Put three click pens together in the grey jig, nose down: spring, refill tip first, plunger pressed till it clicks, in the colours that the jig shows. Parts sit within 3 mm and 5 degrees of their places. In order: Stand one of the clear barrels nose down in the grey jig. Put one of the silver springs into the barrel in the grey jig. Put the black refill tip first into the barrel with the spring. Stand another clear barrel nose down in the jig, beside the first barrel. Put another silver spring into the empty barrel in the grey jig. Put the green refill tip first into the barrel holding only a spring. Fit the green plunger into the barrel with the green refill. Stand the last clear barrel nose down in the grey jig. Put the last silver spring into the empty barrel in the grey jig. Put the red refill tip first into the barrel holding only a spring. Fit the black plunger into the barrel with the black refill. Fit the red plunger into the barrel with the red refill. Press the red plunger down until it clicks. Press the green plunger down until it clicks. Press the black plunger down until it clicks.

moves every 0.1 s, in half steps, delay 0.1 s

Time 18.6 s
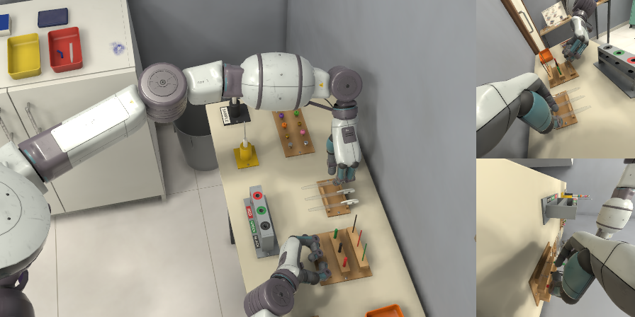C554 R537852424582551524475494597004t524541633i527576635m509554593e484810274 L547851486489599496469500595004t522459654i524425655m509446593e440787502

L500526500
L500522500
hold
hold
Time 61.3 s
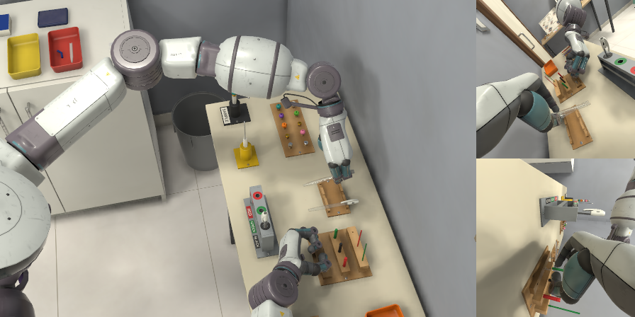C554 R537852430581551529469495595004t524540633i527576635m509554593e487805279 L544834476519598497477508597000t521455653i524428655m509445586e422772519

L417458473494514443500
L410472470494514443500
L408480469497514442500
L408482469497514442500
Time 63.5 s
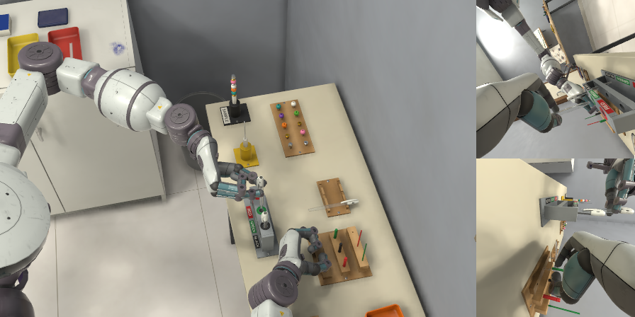C554 R536852430581551529469495595004t524540633i527576635m509554593e487805279 L495820456596512476523512597000t521455653i524428655m509445586e351812549

R500510500 L499522497503502499500
R500510500 L499530497
R499514502 L500540500
R499514502 L500548500
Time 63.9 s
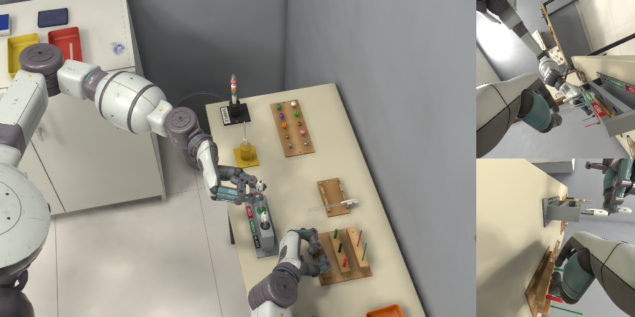C554 R536854430581551529469495595004t524540633i527576635m509554593e487806279 L495825455596512475524510597000t521455653i524428655m509445586e351815549

R497516501 L499554502
R498514499 L499556502
R500510500 L500546500
R500508500 L501534498
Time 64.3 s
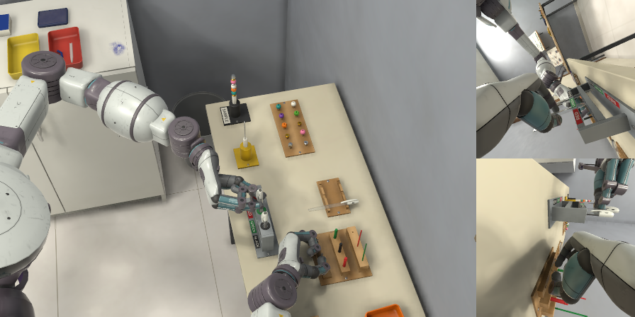C554 R536857430581551529469495595004t524540633i527576635m509554593e487809280 L495836456596512475524510597000t522455653i524428655m509445586e351822547

L500522500
L500516500
L500508500
hold
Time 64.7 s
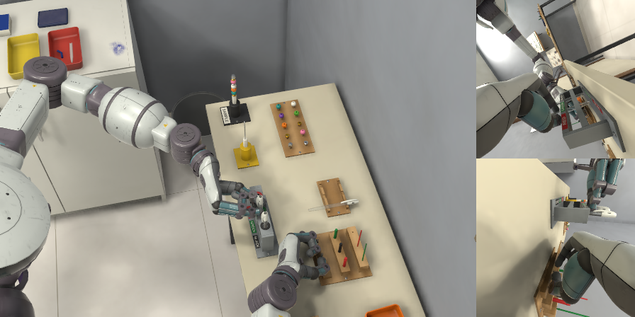C554 R536858430581551529469495595004t524540633i527576635m509554593e487809280 L495840455596512475524511597000t522455653i524428655m509445586e351824547

hold
Rt500502500i500498500 Lt501498500
Rt500505500i500495500 Lt500499500i500501500
Lt500501500i500499500
Rt500504500i501495500
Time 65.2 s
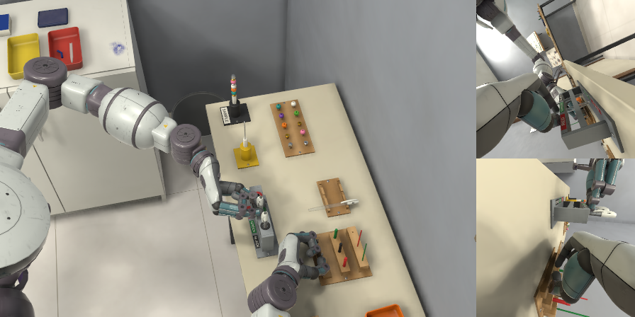C554 R536858430581551529469495595000t524543633i527573636m509554593e487809280 L495840455596512475524510597000t521456653i524428655m509445586e351824547

Rt500503500i501495500 Lt500501500i500499500
Rt500503500i501495500 Lt500501500i500499500
Rt500504500i500496500 Lt500503500i499497500
Rt500504500 Lt500503500i499496500
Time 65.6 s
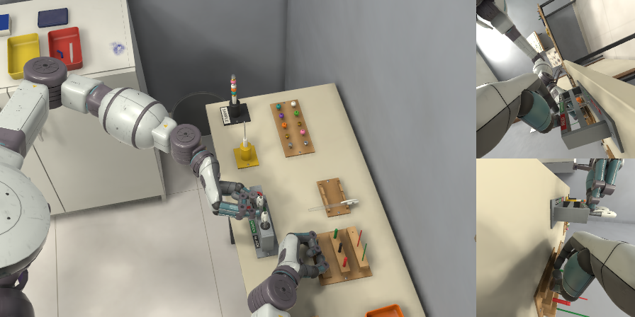C554 R536858430581551529469495595000t524547634i528567636m509554593e487809280 L495840455596512475524510597001t521457653i524427655m509445586e351824547

Rt500500499i500499499 Lt500503500m500500503
Rt501502498i501496498m500500497 Lt500502500m500501504
Ri501497498m500499496 L497500501i500499500m500501504
Rm500499496 L489498503t500501500m500500503
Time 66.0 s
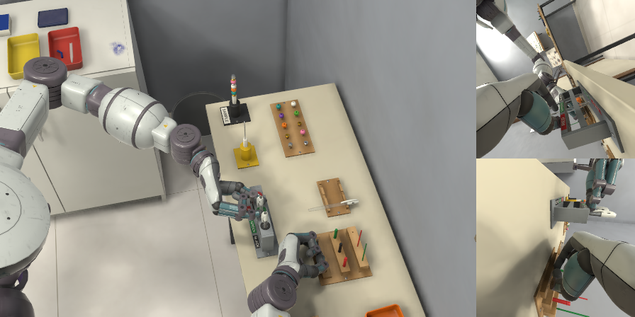C554 R536858430581551529469495595000t524548633i528566636m509554591e487809280 L495840455596512475524510597006t521460653i523423655m509446589e351824547

Rt500503498i500496498m500500496 L481496506m500500503
Rt500504498m500500496 L473490508501498503500m500499502
R500500500i501495498m500500496 L469484511501496503500
R503494499m500500496 L475468514502492505500
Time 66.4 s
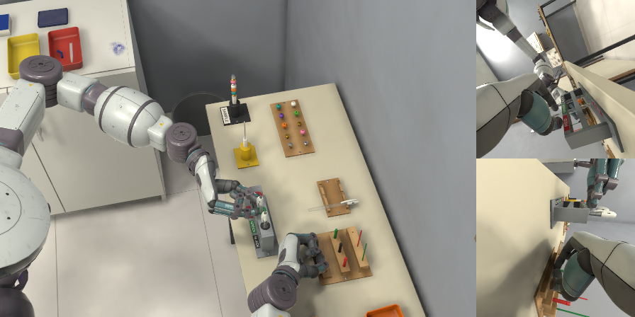C554 R536858430581551529469495595000t524548633i528566636m509554587e487809280 L492839456596513476523510597006t521461653i524423655m509446592e347822547

R503486499i501495497m500500496 L487458516501488507500m500500501
R502482501t500503499i500497498 L498448517502486508500
R500482500501500498500t500502499m500501499 L503448515502486508500
R500482500 L505446516501486507500e496448507
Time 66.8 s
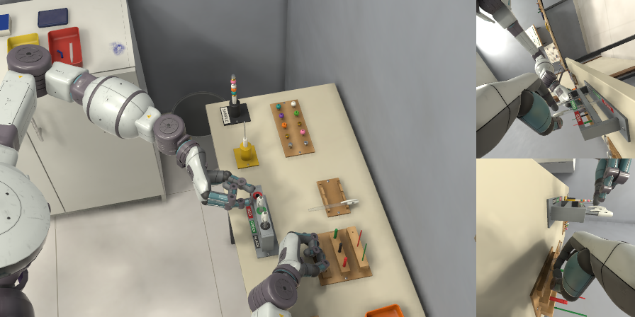C554 R536855430581551529469495595000t524548633i528566636m509554582e487807279 L489830460597518484514510599006t521461653i524423655m509446593e342809550

R498474499502502496500t501502499m500501501 L514446517496484507500e504458505
R496454500504502493500m500500502 L541442522489482503500e523470503
R491434500506502489500 L570440522481480497500
R488412501508504486500 L591450521477480492500
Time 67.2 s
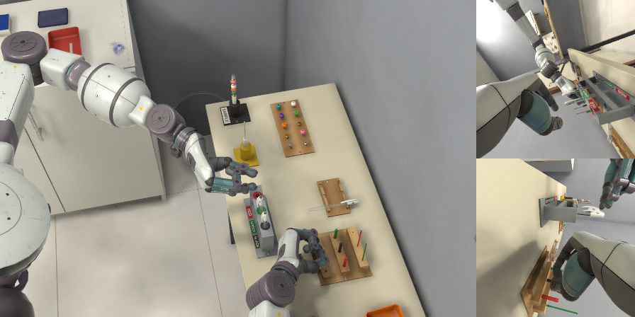C554 R536848430583548529470495595000t524548633i528565635m509555583e486806278 L494819465598521495502515599006t521461653i524423655m509446593e347803550

R478406507509506482500e499488493 L599462519474480489500
R465406518511506479500 L601466520474480486500
R448420533512506477500t500503499 L595468517474480486500
R432442547513506475500i500497499m500500499 L583470515475484487500
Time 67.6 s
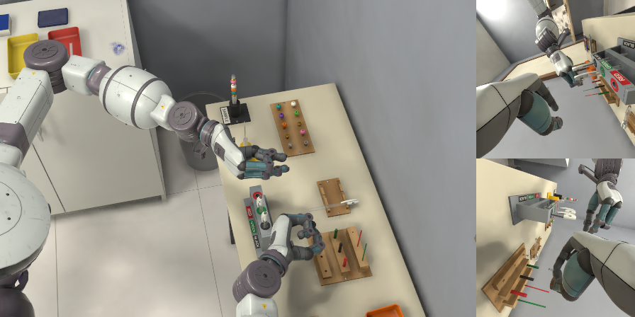C554 R531828432589535529472492596000t524548633i528565635m509554584e487806279 L514810469599514505491533594006t521461653i524423655m509446593e362817547

R421460558513506475500 L569476512481486490500
R416474564513506475500e524554583 L547486509487490491500
R417482567511506476500t501503499i501497498e523552596 L527490505492494494500
R420488564510506478500m500500501e520550599
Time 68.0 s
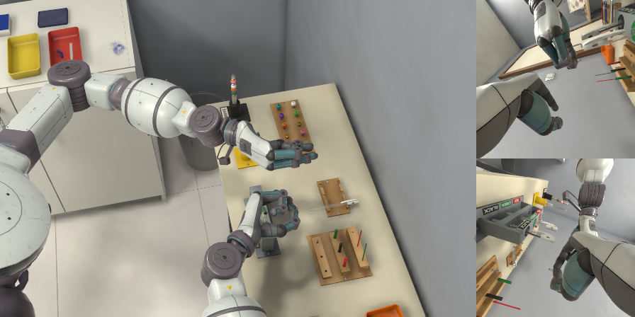C554 R515820444595518527475488596000t524549633i528565636m509554583e492816295 L527805471599508511486545588006t521461653i524423655m509446593e371827543

R430492555510506481500e514550589
R442498541509504484500
R456510526507504488500
R474518511505502491500
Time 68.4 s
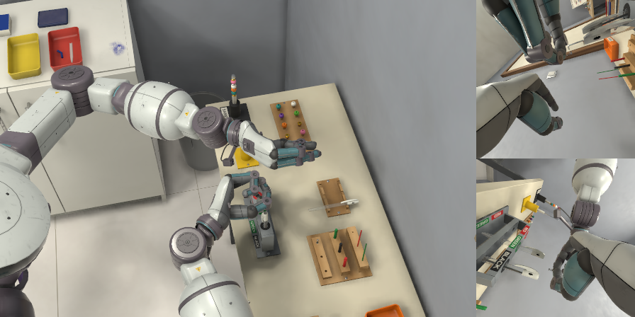C554 R502818454597504524477485596000t524549633i528565635m509554584e494825310 L527805472599508512486546588006t521461653i524423655m509446593e371828542

R486520501t500502499i500498499m500500499
R494512499
R497504501501500498500m500501500 L500500500
Rm500500501
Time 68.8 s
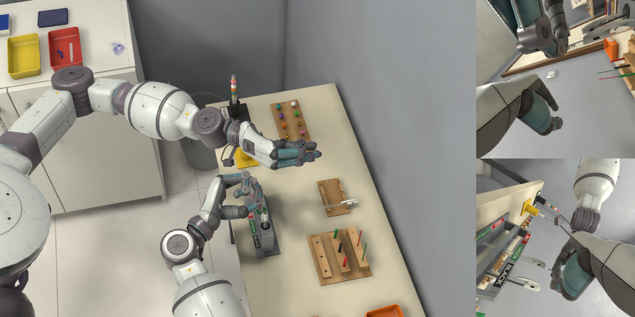C554 R499821454597501524477484596000t524549633i528565635m509555583e493828311 L527805472599508512486546588006t521461653i524423655m509446593e371828542

hold
hold
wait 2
R501502498503500499500
R501504498505500498500
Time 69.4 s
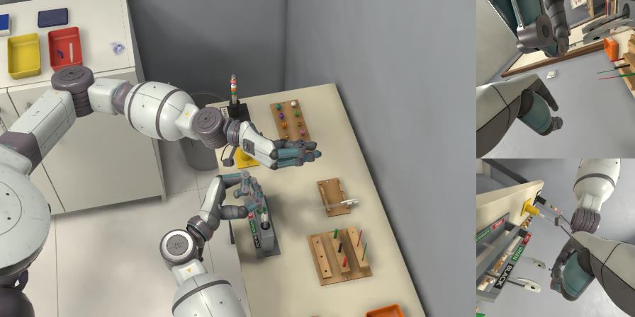C554 R499821455597501524477484596000t524549633i528565635m509554584e493829311 L527805472599508512486546588006t521461653i524423655m509446593e371828542

R501504498507500499500
R500506500508500498500
R500510500507500499500
R500514500
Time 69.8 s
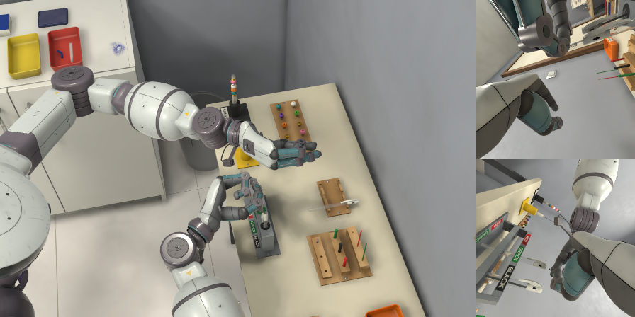C554 R499822454597498524477479595000t524549633i528565635m509554584e491833310 L527805472599508512486546588006t521461653i524423655m509446593e371828542

R500514500503500499500e497506496
R500516500
R500512500
R500508500
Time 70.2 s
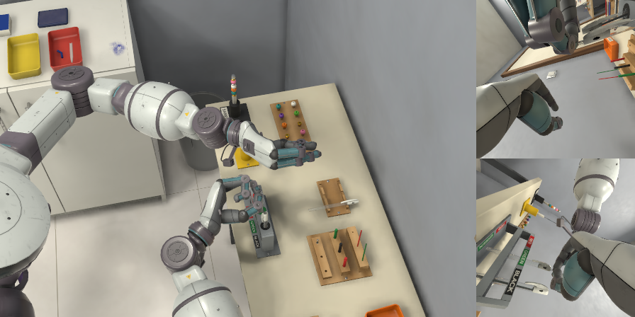C554 R499825454597498524476478595000t524549633i528565635m509554584e490834309 L527805472599508512486546588006t521461653i524423655m509446593e371828542

hold
hold
hold
R497502501
Rm500500501
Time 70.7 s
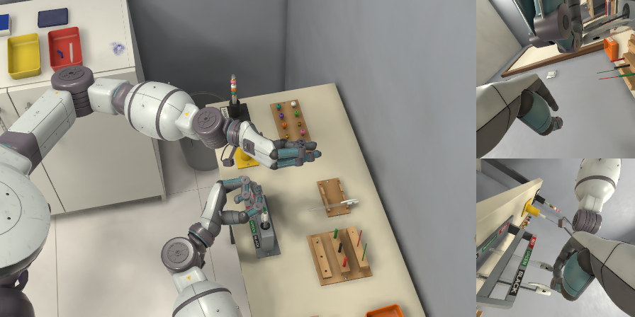C554 R499825454597498524476478595000t524549633i528565635m509554584e490835309 L527805472599508512486546588006t521461653i524423655m509446593e371828542

hold
hold
Rt501501499i500499499m500500501
Rm500500502
hold
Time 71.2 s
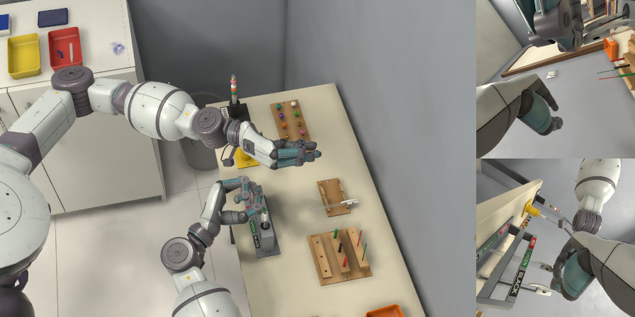C554 R499826454597498524476478595000t524549633i528565635m509554585e490835310 L527805472599508512486546588006t521461653i524423655m509446593e371828542

Rt500501500i500499500m500500502
Rm500500502
R501500498m500500502
Rm500500502
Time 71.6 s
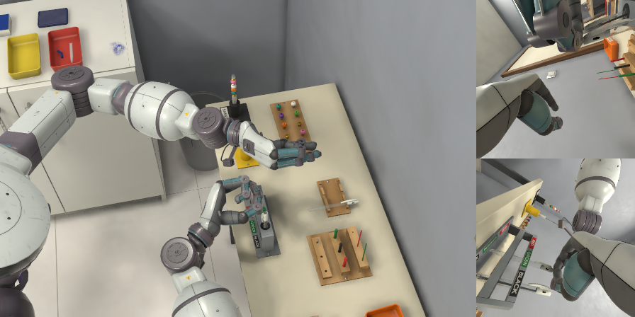C554 R499826454597498524476478595000t524549633i528565636m509554588e490835309 L527805472599508512486546588006t521461653i524423655m509446593e371828542

hold
hold
Rt501500500i500499500 L501506503500498500500
Rt500499500i500499500m500500499 L501516507501496503500
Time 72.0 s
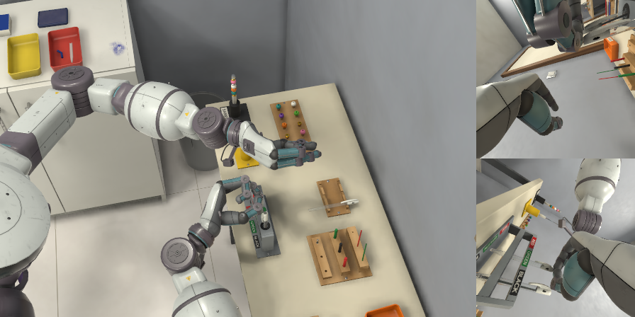C554 R499826454597498524476478595000t524549633i528565636m509554589e490835309 L527805472599508513485546588006t521461653i524423655m509446593e371828542

Ri500501500 L497532514499492506500
Rt500498500i500503500m500500501 L495542522498490508500
Rt500495500i499507500m500500503 L495552527498488508500
R500498500t501492500i499510500 L497556528498488508500
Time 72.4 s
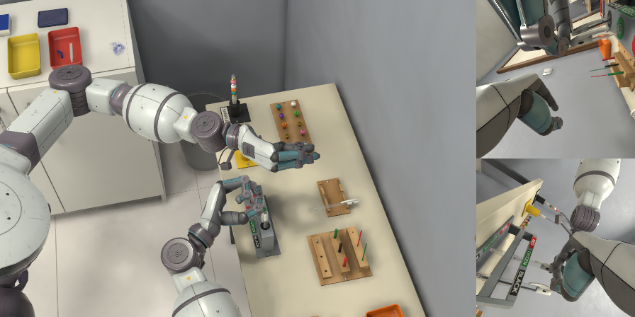C554 R499826454597498524476478595000t524546633i528568636m509554590e490835309 L527813476597512519478546586006t521461653i524423655m509446593e368828543

R502490501i499508499m500500503 L497556528497488510500
R503480499499500502500t500497500 L497558528499488511500
R512468495497500501500 L495556527499486511500
R524464490496500503500t500501500 L495556527497488510500
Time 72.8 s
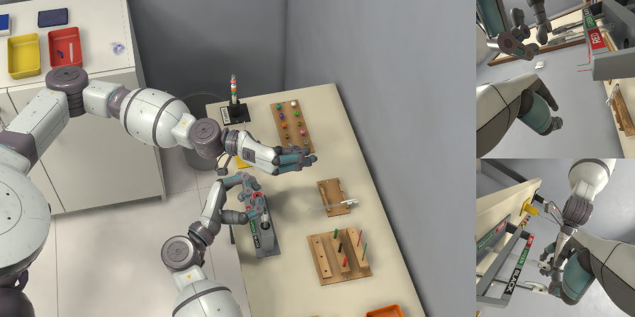C554 R500822454597499524476478595005t524540633i527576635m509554593e491832309 L526825482594519527467545583006t521461653i524423655m509446593e365829543

R540476481495500502500e507456470 L495552527497488510500
R554490472494498503500 L497550526498488508500
R574500460491498504500 L498538517499490506500
R586502453490498506500 L498524508500494504500
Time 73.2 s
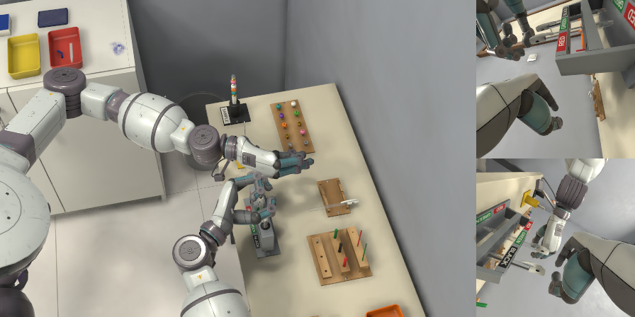C554 R508819450597501524476481595004t524541633i527576635m509554593e492826304 L525835487591525533459545580006t521461653i524423655m509446593e363830543

R594502451490498506500e488450425 L495506502497492501500e499498502
R594502451489496508500e488446430 L489496494496488495500
R594502451489496508500e487448436 L477488483492478489500
R593502450489498508500e486454442 L469482474488468484500
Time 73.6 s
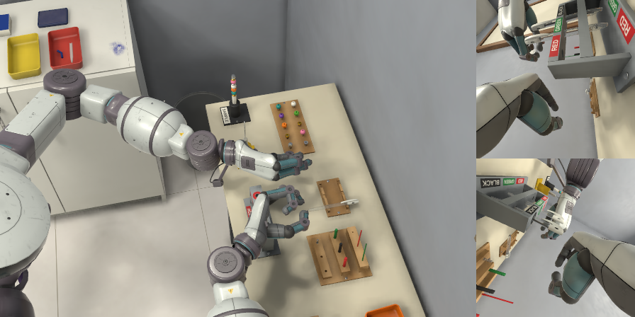C554 R527820440596507526475488596004t524541633i527576635m509554593e490817289 L523836487589524539454547576006t521461653i524423655m509446593e363831543

R594502448490498506500e485454451 L461478470481460476500
R593504450490498506500 L458476468477456472500
R594508453489496508500 L460484474473462470500e523594449
R588514459489496508500 L467488480475470471500e520582450
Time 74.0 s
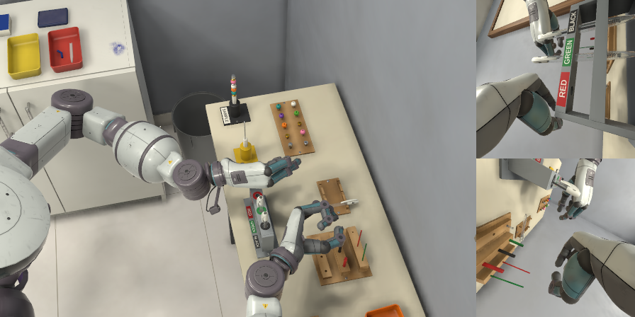C554 R546821430596513526474493596004t524541633i527576635m509554593e487808279 L515831482579519558446564554007t521461653i524423655m509446593e365845537

R572528471490498506500 L479494489481480476500e513562459
R551540486493500505500 L488496493488488484500e509542471
R531540496494500503500 L495498497496494491500e506520485
R515530501
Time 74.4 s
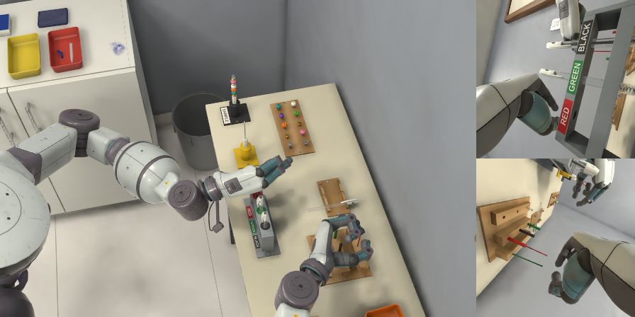C554 R560828424595519527473499596004t524541633i527576635m509554593e486803276 L511830481574515565450578539007t521461653i524423655m509446593e368858529

R505512503 L500500500501498498500
R500504500
hold
hold
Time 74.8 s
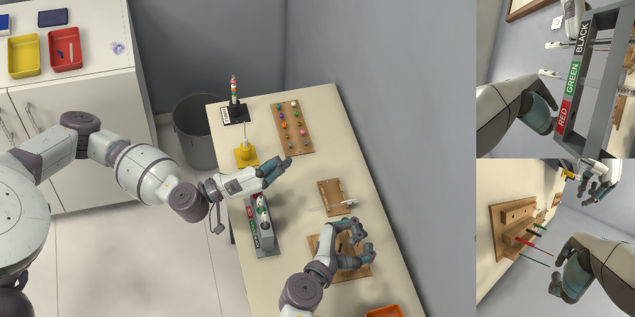C554 R561830425595519527473499596004t524541633i527576635m509554593e486804277 L510830481574515566450578538007t521461653i524423655m509446593e368859528

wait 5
L501500498
hold
hold
hold
R500506500
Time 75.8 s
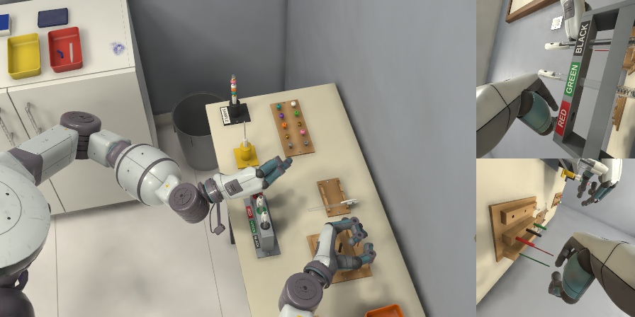C554 R561829425595519527473499596004t524541633i527576635m509554593e486804277 L511830480574515566450578538007t521461653i524423655m509446593e368859528

R500512500
R499520502
R499522502
R497522501
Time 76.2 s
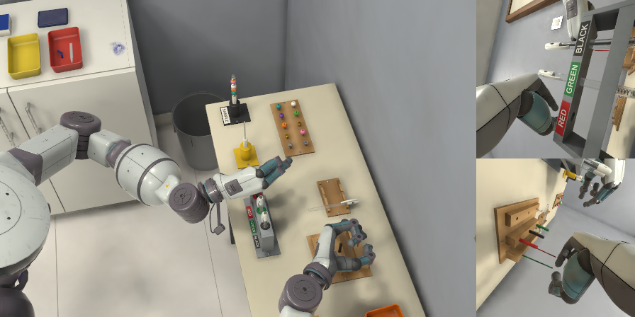C554 R561833425595519527473499596004t524541633i527576635m509554593e486806277 L511830480574515566450578538007t521461653i524423655m509446593e368859528

R500516500
R500508500
hold
hold
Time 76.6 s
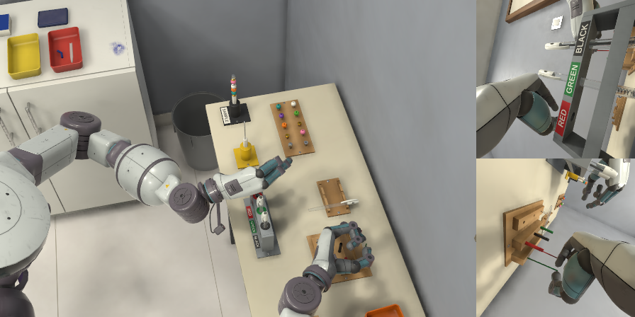C554 R560835425595519527473499596004t524541633i527576635m509554593e486808277 L511830480574515566451578538007t521461653i524423655m509446593e368859528

hold
Rt500503500i500497500
Rt500505500i501496500
Ri501496500
Rt500504500i501495500
Rt500503500i500496500
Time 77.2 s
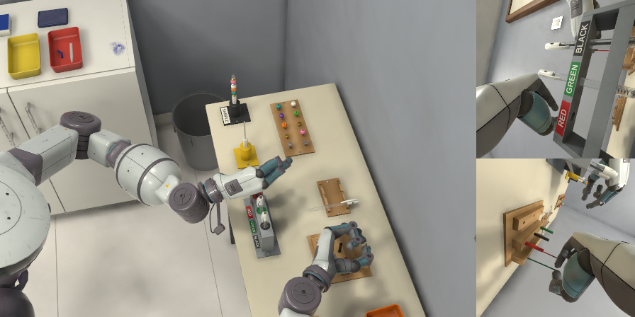C554 R560835425595519527473499596000t524545633i527572635m509554593e486808277 L511830480574515566450578538007t521461653i524423655m509446593e368859528

Rt500503500i500496501
Rt500504500i500496501
Rt500504500i500496500
Rt500501499i500498499 L502500501501502503500
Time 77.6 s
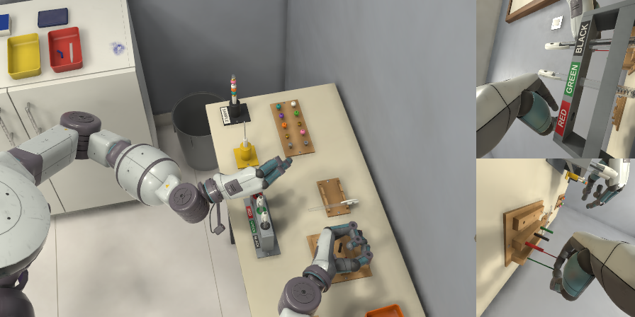C554 R560835425595519527473499596000t524548634i527567636m509554593e486808277 L511830480574515566450578538007t521461653i524423655m509446593e368859528

Rt500503498i501496498m500500497 L504500502504504505500
Rt501505497i501494497m500499496 L509500505509506509500
Rm500499496 L516504509514512517500
R500496500t501506497i501495497m500500496 L522508510520518522500
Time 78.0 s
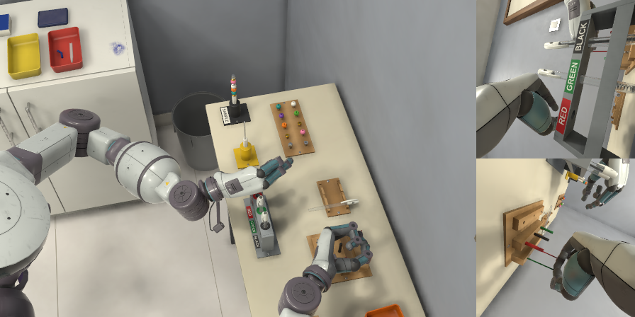C554 R560835425595519527473499596000t524549633i528565636m509554589e486808277 L512830481575515564448574543007t521461653i524423655m509446593e368854531

R501490498m500500496 L528512506521524525500
R501476498m500500496 L534516500521530525500
R501462498m500500496 L539520491519534524500e501434532
R502444501 L541524488516536520500e509440525
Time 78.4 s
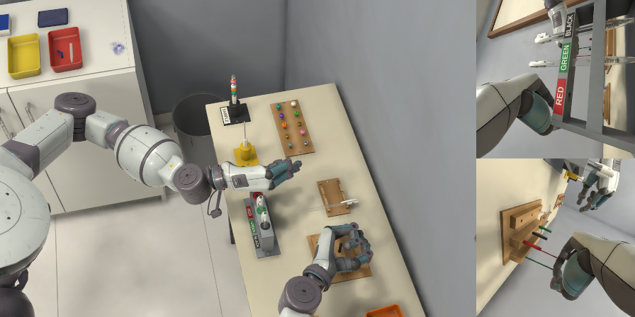C554 R561832425595519527473499596000t524550633i528565636m509554585e486805277 L519833481582519553446557562007t521461653i524423655m509446593e367842538

R500434500m500500496 L539524487511534517500e515448519
R499418502 L532520487509528514500
R496402503e502416501 L521512491506520510500
R484396509m500502498 L512506495503512506500
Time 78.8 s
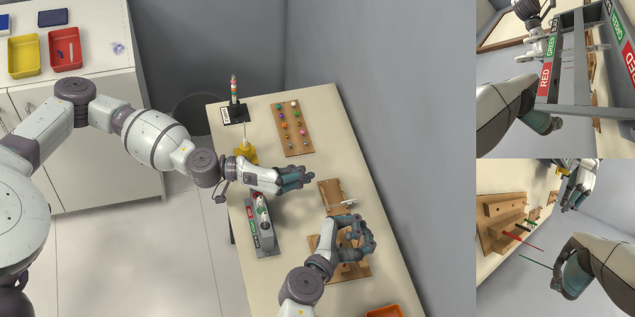C554 R561817425595518527473499596000t524550633i528565636m509554580e487792277 L526838477590524537455545577007t521461653i524423655m509446593e370834540

R460402519 L504502500
R437428532499502502500 L500502500499502502500
R419452541
R407474546
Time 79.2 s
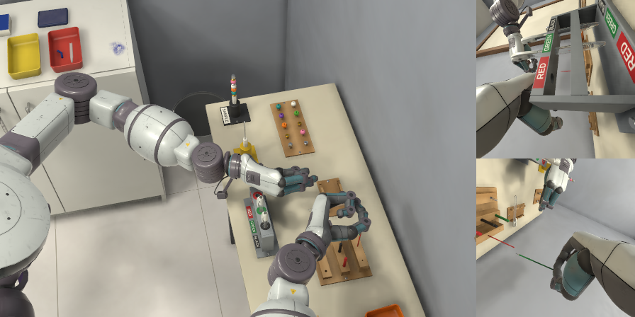C554 R551800429595519526474499596000t524550633i528565636m509556579e487781280 L527838477590526534457544579007t521461653i524423655m509446593e370833541

R401484549e516486538
R401490549e518486543
R400490551500502500500e521486554
R400492551e522488564
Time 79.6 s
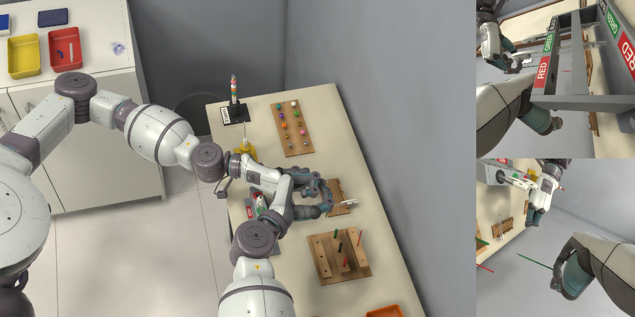C554 R532796439595519526474499597000t524550633i528565636m509556579e491778288 L527838477590526534457544579007t521461653i524423655m509446593e370833541

R400494551498502499500e523486567
R404492548e520484572
R405490546e518482576
R417498540
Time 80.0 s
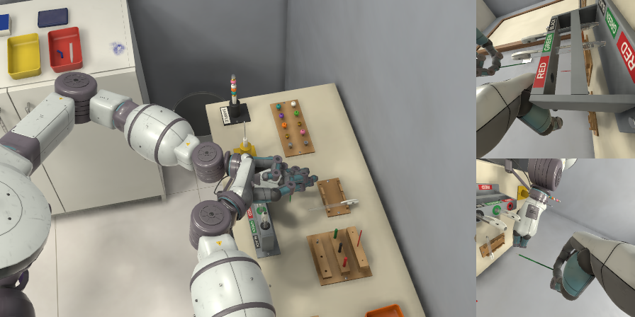C554 R514795448595519525475500597000t524550633i528565636m509556579e494776299 L527838477590526534457544579007t521461653i524423655m509446593e370833541

R435514533500502500500
R459526521
R481528510
R495522502
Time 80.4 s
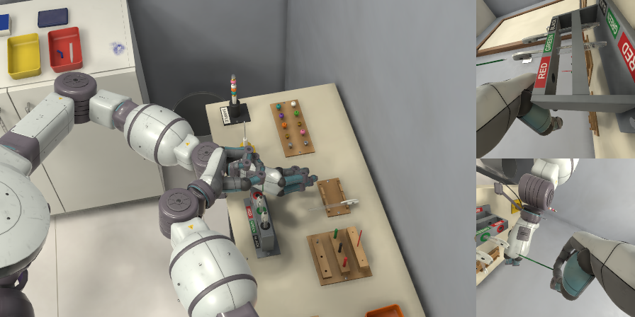C554 R500797455595519524476500597000t524550633i528565636m509556579e497777312 L527838477590526534457544579007t521461653i524423655m509446593e370833541

hold
hold
hold
hold
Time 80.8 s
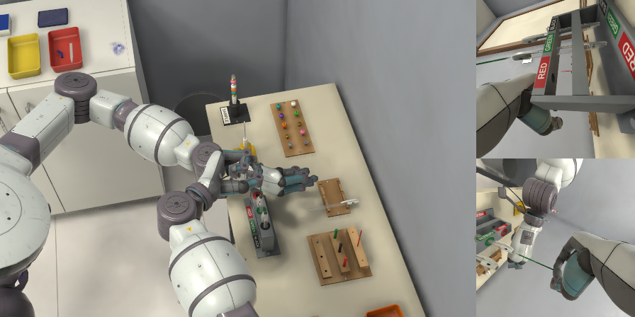C554 R499800455595519524476500597000t524550633i528565636m509556579e498779313 L527838477590526534457544579007t521461653i524423655m509446593e370833541

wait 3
R499504497504500497500
R500508496506500497500
R500516496505500498500e501518494
R501522498e502518496
